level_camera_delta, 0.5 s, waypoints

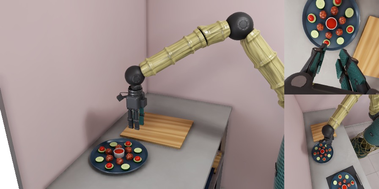R -34 659 1160, 1 100 0, 43 -1 90, 35. Base. Camera 1659, 0 41 91, 100 1 0

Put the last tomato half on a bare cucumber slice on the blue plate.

done
